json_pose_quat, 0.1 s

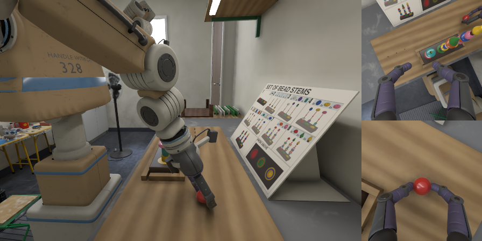R 493 -237 31, 35 17 -92, 42 -91 0, 33, tips 0 -24 146, 0 26 146. L 355 131 282, 38 -16 -91, -38 -92 0, 44, tips 0 31 146, 0 -30 147. Base. Camera 465 -577 300, -6 97 -25, 100 6 -2
{"right": {"position": [0.493, -0.237, 0.031], "rotation": [0.045, -0.957, -0.211, -0.194], "gripper": 0.033, "thumb": [0.000, -0.024, 0.146], "index": [0.000, 0.026, 0.146]}, "left": {"position": [0.355, 0.131, 0.282], "rotation": [0.043, 0.959, -0.190, 0.207], "gripper": 0.044, "thumb": [0.000, 0.031, 0.146], "index": [0.000, -0.030, 0.147]}, "base": [0.000, 0.000, 0.000]}

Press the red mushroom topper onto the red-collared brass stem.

{"right": {"position": [0.493, -0.236, 0.040], "gripper": 0.018, "thumb": [0.000, -0.005, 0.138], "index": [0.000, -0.004, 0.134]}, "left": {"position": [0.351, 0.156, 0.275], "rotation": [0.036, 0.964, -0.174, 0.198], "index": [0.000, -0.031, 0.147]}}
